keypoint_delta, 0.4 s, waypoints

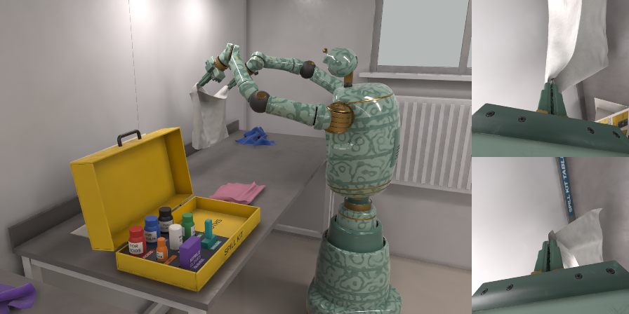R -34 280 2189, -69 65 33, 58 76 -30, 3. L -159 231 1929, -68 66 33, 33 67 -67, 2. Base. Camera 667, 0 30 96, 100 1 0

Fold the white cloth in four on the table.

R475505512492487503485482507 L475504512485483509489487501 B500500500
